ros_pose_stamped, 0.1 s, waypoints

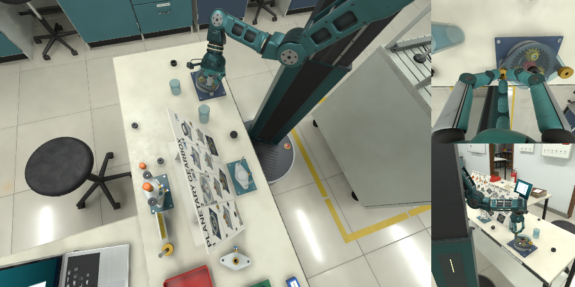R 48 -400 96, 0 -1 -100, -100 -3 0, 14, tips 0 -15 152, 13 8 152, -13 8 153. Base. Camera 595 -276 787, -37 -4 -93, -26 96 6
pose: {position: {x: 0.0478, y: -0.3997, z: 0.0960}, orientation: {x: 0.717, y: -0.697, z: 0.002, w: 0.002}}
gripper: {position: 0.0139}
thumb: {thumb_x: 0.0000, thumb_y: -0.0154, thumb_z: 0.1520}
index: {index_x: 0.0132, index_y: 0.0076, index_z: 0.1524}
middle: {middle_x: -0.0130, middle_y: 0.0075, middle_z: 0.1527}
base: {forward: 0.0000, left: 0.0000, turn_left: 0.000}

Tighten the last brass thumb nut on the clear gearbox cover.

pose: {position: {x: 0.0478, y: -0.3997, z: 0.0880}, orientation: {x: 0.761, y: -0.649, z: 0.000, w: -0.002}}
gripper: {position: 0.0140}
thumb: {thumb_x: 0.0000, thumb_y: -0.0154, thumb_z: 0.1522}
index: {index_x: 0.0129, index_y: 0.0074, index_z: 0.1523}
middle: {middle_x: -0.0136, middle_y: 0.0082, middle_z: 0.1524}
base: {forward: 0.0001, left: 0.0000, turn_left: 0.000}
